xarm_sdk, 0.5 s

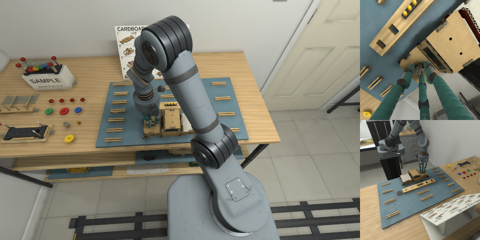R 456 273 81, 0 1 -100, 0 -100 -1, 33. Base. Camera 9 164 775, 54 -3 -84, -6 -100 0
arm.set_servo_cartesian([456.3, 273.1, 81.0, -179.5, 0.1, 0.1])
arm.set_gripper_position(216)
base.move(0.0, 0.0, 0.0)

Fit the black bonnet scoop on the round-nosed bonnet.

arm.set_servo_cartesian([455.9, 272.6, 79.4, -179.1, 0.1, 0.1])
arm.set_gripper_position(316)
base.move(0.0, 0.1, 0.0)
